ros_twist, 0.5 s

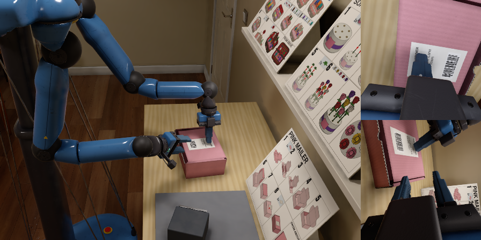R 460 -90 179, 72 56 -41, 47 4 88, 44. L 583 39 104, 2 -21 -98, -100 -8 0, 0. Base. Camera 321 -1268 1049, 9 84 -54, 100 -10 1

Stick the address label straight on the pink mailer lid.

right_twist: {linear: {x: 0.031, y: -0.132, z: 0.068}, angular: {x: 0.01, y: 0.01, z: 0.01}}
right_gripper: {position: 0.094}
left_twist: {linear: {x: -0.067, y: -0.006, z: -0.029}, angular: {x: 0.00, y: 0.00, z: 0.00}}
left_gripper: {position: 0.000}
cmd_vel: {linear: {x: 0.000, y: 0.000}, angular: {z: 0.000}}
